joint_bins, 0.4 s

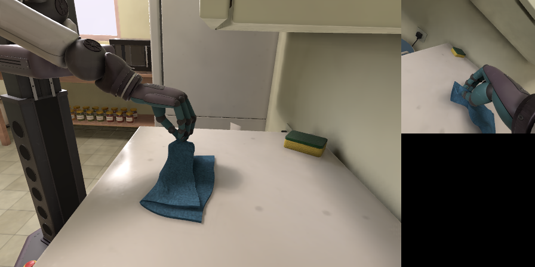R joints 74 79 62 113 23 -6 -111, 547 -47 923, 31 17 -94, 81 48 35, 2, tips 16 36 124, 21 53 125, 4 53 125, -13 47 121, -27 49 109. Torso joints 772. Camera 814 -469 1135, -42 82 -39, 88 47 3

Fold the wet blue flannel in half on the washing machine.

137 103 110 133 123 160 128 0 128 128 128 128 128 128 128 128 128 128 128 128 128 128 128 128
